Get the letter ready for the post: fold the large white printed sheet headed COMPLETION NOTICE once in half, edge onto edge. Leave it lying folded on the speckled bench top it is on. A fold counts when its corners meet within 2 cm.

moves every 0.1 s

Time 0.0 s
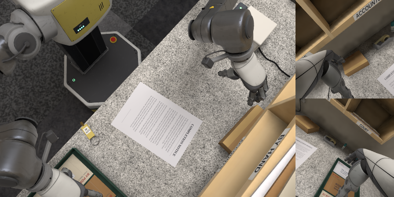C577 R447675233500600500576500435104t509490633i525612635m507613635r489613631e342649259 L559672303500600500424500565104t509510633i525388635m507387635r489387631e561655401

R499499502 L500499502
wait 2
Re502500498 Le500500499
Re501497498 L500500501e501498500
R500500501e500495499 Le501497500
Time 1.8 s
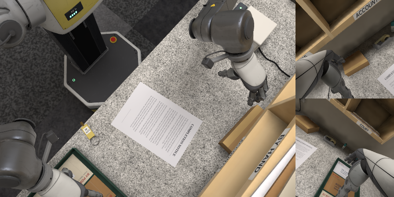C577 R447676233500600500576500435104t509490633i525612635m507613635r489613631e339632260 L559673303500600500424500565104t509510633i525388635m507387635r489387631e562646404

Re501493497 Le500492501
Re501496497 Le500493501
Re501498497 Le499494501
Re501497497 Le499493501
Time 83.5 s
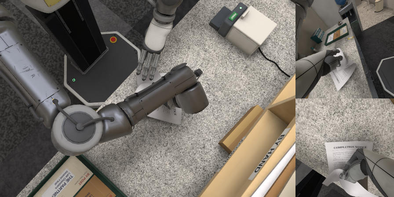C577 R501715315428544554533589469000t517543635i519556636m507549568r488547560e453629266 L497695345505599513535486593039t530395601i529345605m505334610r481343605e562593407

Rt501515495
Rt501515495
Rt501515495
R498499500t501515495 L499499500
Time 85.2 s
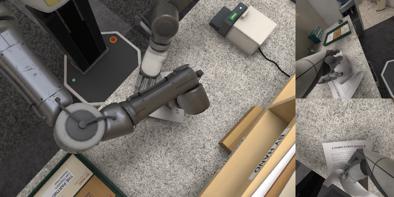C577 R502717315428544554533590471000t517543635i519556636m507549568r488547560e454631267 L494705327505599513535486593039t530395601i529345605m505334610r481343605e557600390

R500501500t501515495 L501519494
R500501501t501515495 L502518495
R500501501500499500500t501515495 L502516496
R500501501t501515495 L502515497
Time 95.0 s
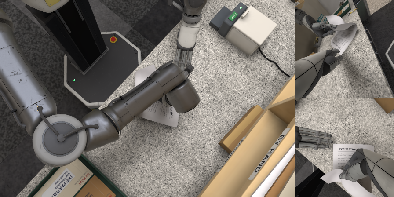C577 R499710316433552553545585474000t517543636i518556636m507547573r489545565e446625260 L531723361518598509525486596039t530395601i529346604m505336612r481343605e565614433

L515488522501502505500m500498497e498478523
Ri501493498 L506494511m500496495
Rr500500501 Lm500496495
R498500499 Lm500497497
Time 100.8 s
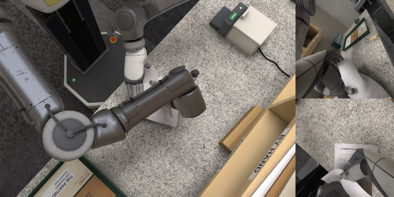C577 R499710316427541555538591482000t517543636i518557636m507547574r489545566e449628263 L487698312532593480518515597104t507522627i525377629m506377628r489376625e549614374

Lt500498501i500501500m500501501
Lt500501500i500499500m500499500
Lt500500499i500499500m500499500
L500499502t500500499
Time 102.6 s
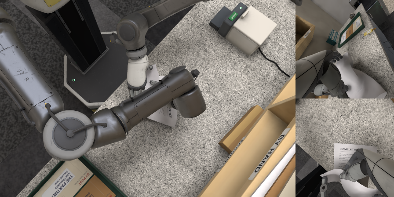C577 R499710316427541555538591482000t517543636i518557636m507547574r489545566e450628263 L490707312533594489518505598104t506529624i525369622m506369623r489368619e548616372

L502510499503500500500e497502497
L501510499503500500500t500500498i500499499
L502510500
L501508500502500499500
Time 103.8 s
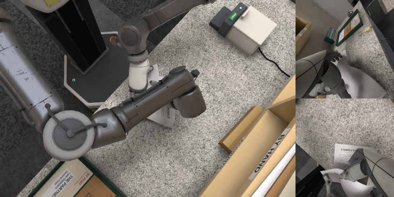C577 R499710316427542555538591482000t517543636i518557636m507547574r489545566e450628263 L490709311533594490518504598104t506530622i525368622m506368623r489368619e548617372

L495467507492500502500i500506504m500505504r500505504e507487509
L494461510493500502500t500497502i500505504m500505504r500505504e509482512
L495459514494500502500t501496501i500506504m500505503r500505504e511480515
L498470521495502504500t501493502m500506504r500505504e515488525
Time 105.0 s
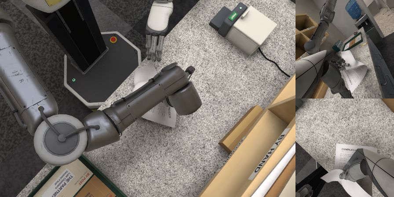C577 R497708316432550553547586481000t517543636i518556636m507547574r489545566e444625258 L500693350506596472525525593104t509511633i525390636m506387635r489387631e565611435

R482484502498500481500e479492487 L521523535502502505500e491505562
R483489503498500482500e483495492 L518526530503501502500e492507541
R483491503498500481500e463496484 L516529526505499499500e495508523
R482493502498499480500 L513533521505497498500e497511509
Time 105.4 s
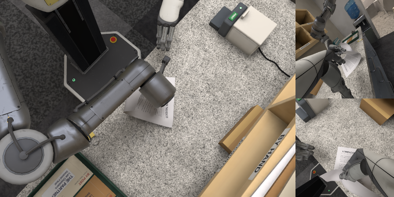C577 R491704318447569550569569478000t517542636i518556636m507547574r489545566e429620250 L508703363502597476526523594104t509511633i525392636m506387635r489387631e562614455

R482494502498499481500 L510535518505497497500e498515503
R483495503498499481500 L507539514506497497500
R483496504498499481500t501509497 L505539512505497497500
R483497503498499481500 L502525507503498498500
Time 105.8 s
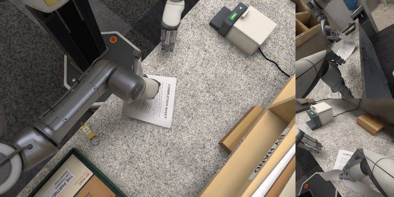C577 R485702318468582547586546478000t517542636i518555636m507547574r489545566e412624246 L512720370507598483522515596104t509511633i525392636m506387635r489387631e561622455

R483498503498499482500 L500509503
R482500504497499482500
R482502504497498481500
R481504503497498481500
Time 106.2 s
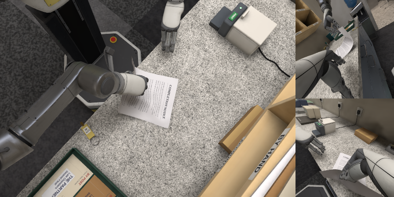C577 R480701320491590543596520479000t517541636i518555635m507547574r489545566e394635246 L513722371508598484521514597104t509511633i525392636m506387635r489387631e561624455

R482506503497498481500
R482508503497498481500
R483509503497498483500
R488507502498499489500
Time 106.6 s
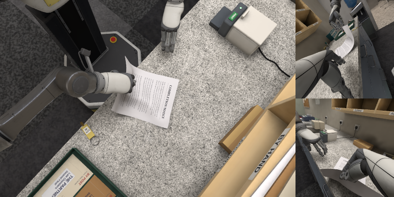C577 R474704321513591539598493482000t517541636i518555635m507547574r489545566e373647251 L512722371508598484521514597104t509511633i525392636m506387635r489387631e561624455

hold
hold
hold
hold
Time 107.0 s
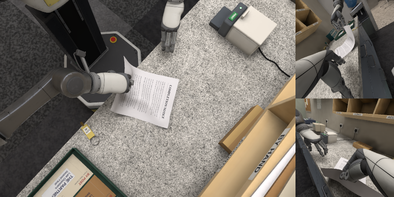C577 R473705321517591538598490482000t517541636i518555635m507547574r489545566e370649253 L513722371508598484521514597104t509511633i525392636m506387635r489387631e561624455

hold
R498500500
R498500500
hold
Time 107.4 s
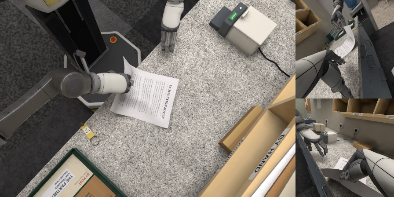C577 R472705321517591538598490482000t517541636i518555635m507547574r489545566e370649253 L512722371508598484521514597104t509511633i525392636m506387635r489387631e561624455

hold
R499500501
Lt501493502i501494498m500499500
Lt506462505i502481492m500488498r499495499
Lt513425496i503466481m500471492r497481493
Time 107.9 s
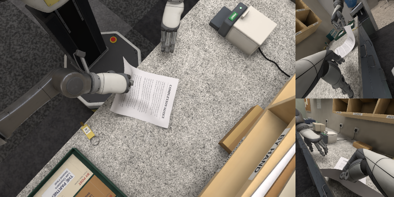C577 R472705321517591538598490482000t517541636i518555635m507547574r489545566e370650253 L513722371508598484521514597091t512486638i526380632m506378634r488383631e561624455

Lt518405473i503460472m499462485r495474488
Lt515426465i502474480m499468482r494468479
Lt509460472i501488488m499480486r496481487
Li501497496m499489490r497489491
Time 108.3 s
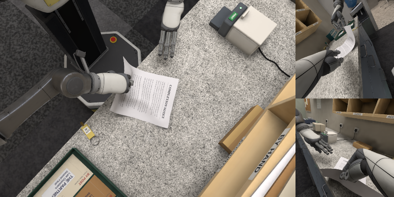C577 R472705321517591538598490482000t517541636i518555635m507547574r489545566e370650253 L513722371508598484521514597039t529399605i528348609m505338614r482349611e561624455

Lt501495494i501497496m500494494r499494494
L498499500i500497496
L494502489501500498500t500499499m500499499
L489505473501499496500i500499499e508511455
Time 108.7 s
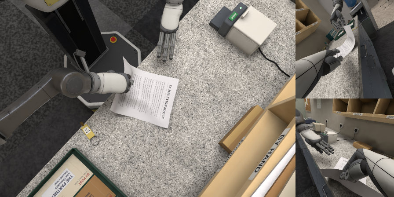C577 R472705321517591538598490482000t517541636i518555635m507547574r489545566e370650253 L511723368509598485521513597040t530396602i529345605m505334610r481344606e562625452

L486508463501498494500e508515441
L485509462502498494500e503517440
L484509464502498494500e499517443
L483508466501499495500e495517448
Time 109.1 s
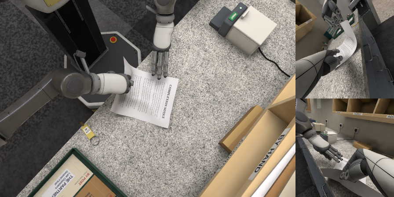C577 R472705321517591538598490482000t517541636i518555635m507547574r489545566e370650253 L506727352517598488519508598040t530396601i529345605m505334610r481344606e563632427

L483509466e492516453
L484509466e491514459
L485510470e490515467
L487512476e490516476
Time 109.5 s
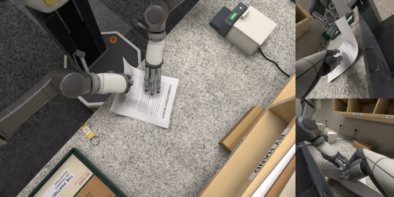C577 R472705321517591538598490482000t517541636i518555635m507547574r489545566e370650253 L499732338518598489519508598040t530396601i529345605m505334610r481344606e560638410

L489514486e490517484
L489516494e491517490
L492516499e493516495
L496514501e495513499
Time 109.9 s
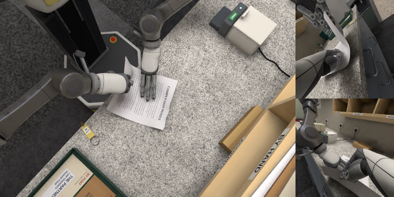C577 R472705321517591538598490482000t517541636i518555635m507547574r489545566e369650253 L496738335519598488519508598039t530395601i529345604m505334610r481344606e556645404

L499510502e497508501
hold
hold
L500502501501500499500t499504505
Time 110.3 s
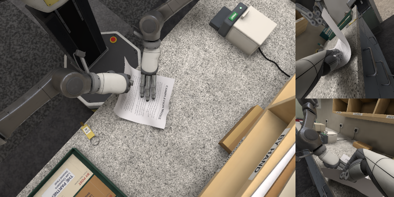C577 R472705321517591538598490482000t517541636i518555635m507547574r489545566e369649253 L496740335518598487519510598037t531392597i529345604m505334609r481344606e556647405

Lt499505506
Lt498506507m500501501
hold
Lt498506508
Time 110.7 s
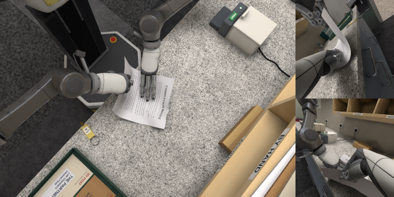C577 R472705321517591538598490482000t517541636i518555635m507547574r489545566e369650253 L496740335518597487519510598037t531393598i529345604m505334610r481344606e556647406

hold
L500502502t498507508
Lt498508509
L500497502
L500490502
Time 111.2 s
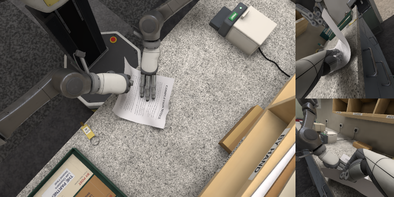C577 R472705321517591538598490482000t517541636i518555635m507547574r489545566e369650253 L495739335518597487519510598038t531394600i529345604m505335610r481344606e556647405

L498486502t498508509
L495485503t499503503
L494489502t501496496
L497495502t501495494
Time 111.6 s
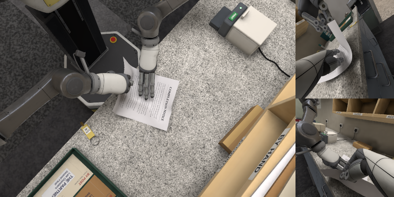C577 R472705321517591538598490482000t517541636i518555635m507547574r489545566e369650253 L494734335519597488519508598044t529400606i529345604m505335610r481344606e557644404

Lt501496495
hold
hold
hold
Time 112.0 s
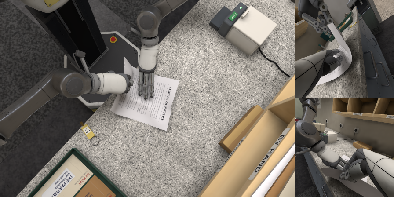C577 R472705321517591538598490482000t517541636i518555635m507547574r489545566e369649253 L494734335519597488519508598040t530396601i529345604m505335610r481344606e557644404

L500499501
L501500501
hold
hold
hold
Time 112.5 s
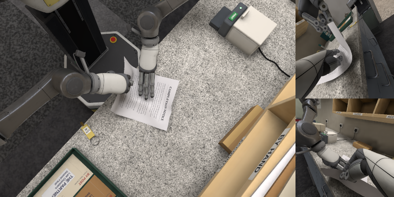C577 R472705321517591538598490482000t517541636i518555635m507547574r489545566e369650253 L494734335519597488519508598040t530396601i529345604m505335610r481344606e557644404

L500505501e499502498
R501499501 L501512501e498506499
R505495499502501503500 L501513501e497508501
R511490497504503506500 L502510501e498506502
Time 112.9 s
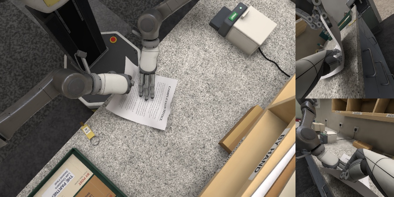C577 R474704320515590540598493480000t517541636i518555635m507547574r489545566e371649252 L495738335519597488519508598040t530396601i529345604m505335610r481344606e556646404

R514488496504503508500 L501505500
R515490496503502509500 L501502501t500501502
R516491497503501509500e534474487 Lt500501502
R517492497502500510500e536475489 Lt499502503
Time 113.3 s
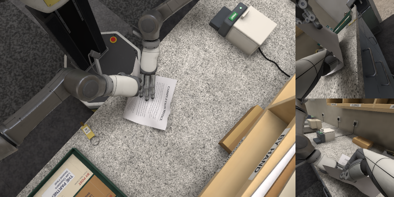C577 R480701318504589544597507478000t517542636i518556636m507547574r489545566e383641247 L495739335519597487520509598037t531393598i529344604m505335610r481344606e556647405

R518493496502500510500e534476491 Lt499503504i500501501
R518493497502500509500e533479494 Lt499504505
R511495498e521486497 Li500502502
R504496500500500502500 Lt498506507
